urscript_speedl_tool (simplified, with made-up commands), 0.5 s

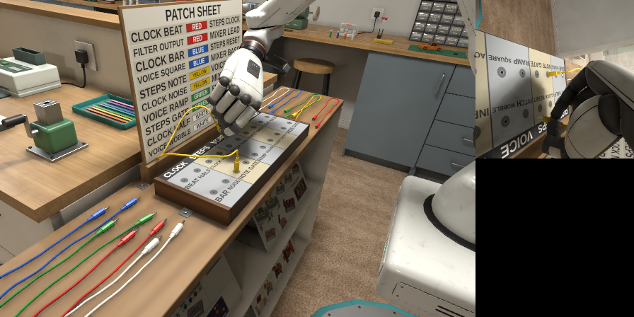R -26 339 687, -55 83 -10, 18 1 -98, 0, tips 25 52 155, 26 77 157, 9 64 90, -14 61 81, -31 59 73. Base. Camera 421, 3 51 86, 100 -6 0

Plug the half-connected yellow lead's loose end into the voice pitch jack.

speedl(in_tool([0.010, 0.003, 0.025, 0.00, 0.00, 0.00]), a=5)
rq_move(255)
set_thumb([0.000, 0.000, 0.000])
set_index([0.000, 0.000, 0.000])
set_middle([0.000, 0.000, 0.000])
set_ring([0.000, 0.000, 0.000])
set_little([0.000, 0.000, 0.000])
set_base([0.000, 0.000, 0.000])
